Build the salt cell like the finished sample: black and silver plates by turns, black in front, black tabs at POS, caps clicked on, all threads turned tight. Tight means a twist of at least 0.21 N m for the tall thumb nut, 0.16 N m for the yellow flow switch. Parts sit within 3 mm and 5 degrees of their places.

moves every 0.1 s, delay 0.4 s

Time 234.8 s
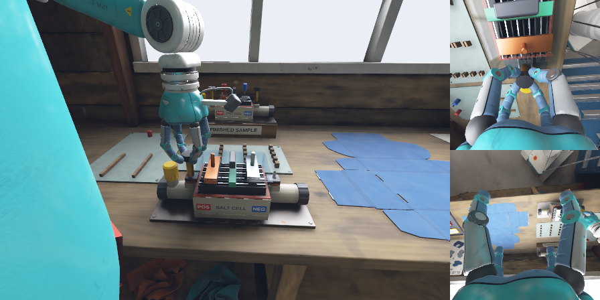C527 R562460288500600501440499580126t500427623i572500623m500572623r428500623e581439225 L481544333500600500541500409022t500517623i518500623m500482623r483500623e416465350 E553528

L500498500500559500500e501495500
L500498500500559500500
L500498500500559500500
L500499500500558500500t500490495i487500494m500512494r513500493
L500499499500550500500t500497498i495500498m500504498r505500498
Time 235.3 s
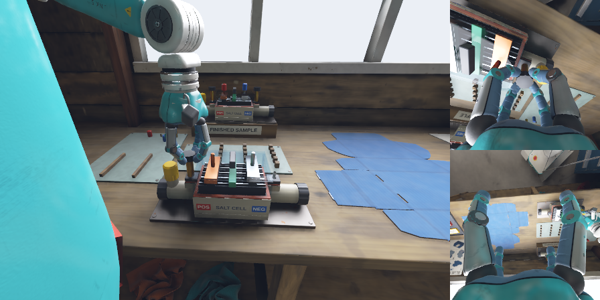C527 R562460288500600501440499580126t500427623i572500623m500572623r428500623e581439225 L481544333501600500445501416022t500518623i518500623m500482623r483500623e416465350 E553528

L500498499500538500500t500501500i501500500m500499500r499500500
L500498499500521500500t500502500i502500500m500498500r498500500
L500499499500507500500t500503500i503500500m500497500r497500500
Lt500504500i504500500m500496500r496500500
Lt500507500i505500500m500494500r493500500
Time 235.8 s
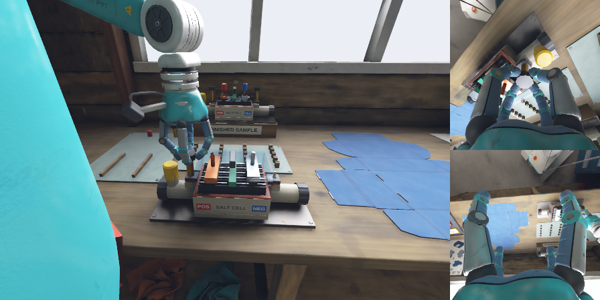C527 R562460288500600501440499580126t500427623i572500623m500572623r428500623e581439225 L481544333501600500400501502024t500518623i519500623m500481623r482500623e416464350 E553528

Lt500505500
Lm500497500r497500500
Lt500500499
hold
L499498500500493500500
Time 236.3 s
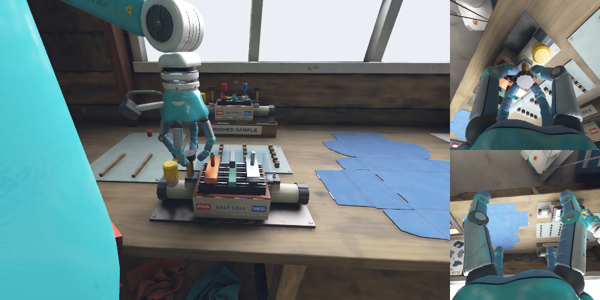C527 R562460288500600501440499580126t500427623i572500623m500572623r428500623e581439225 L482544333501600500401501514038t500526624i525500623m500475623r475500624e416464350 E553528

L499498500500480500500
L500499499500466500500
L500499499500454500500
L500499500500448500500
L499499500500446500500
